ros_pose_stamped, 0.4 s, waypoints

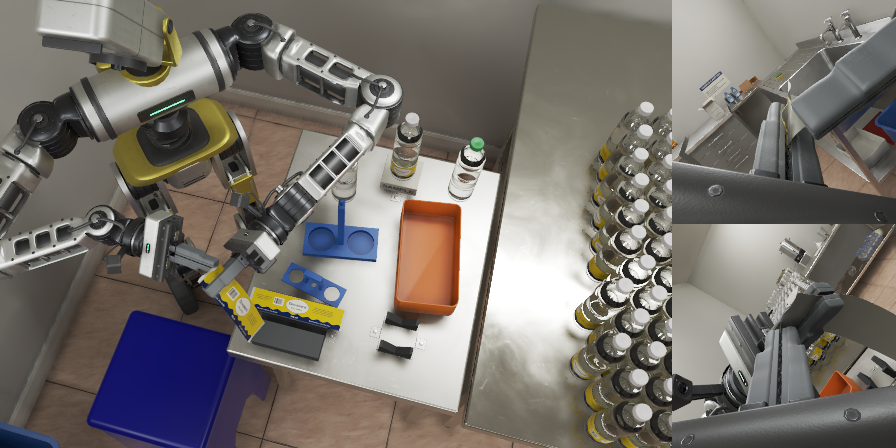R 470 -67 368, 78 62 6, 47 -52 -71, 1. L 509 -82 359, 35 -94 0, -60 -22 -77, 2. Base. Camera 931 -81 1393, -37 21 -90, 49 87 0
right_pose: {position: {x: 0.4700, y: -0.0670, z: 0.3677}, orientation: {x: -0.683, y: 0.044, z: -0.543, w: 0.487}}
right_gripper: {position: 0.0006}
left_pose: {position: {x: 0.5085, y: -0.0815, z: 0.3593}, orientation: {x: 0.356, y: -0.612, z: 0.696, w: 0.120}}
left_gripper: {position: 0.0017}
base: {forward: 0.0000, left: 0.0000, turn_left: 0.000}

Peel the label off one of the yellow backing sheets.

right_pose: {position: {x: 0.4750, y: -0.0701, z: 0.3625}, orientation: {x: -0.568, y: -0.204, z: -0.626, w: 0.494}}
right_gripper: {position: 0.0000}
left_pose: {position: {x: 0.5086, y: -0.0809, z: 0.3594}, orientation: {x: 0.356, y: -0.611, z: 0.697, w: 0.120}}
left_gripper: {position: 0.0002}
base: {forward: 0.0001, left: 0.0001, turn_left: 0.000}
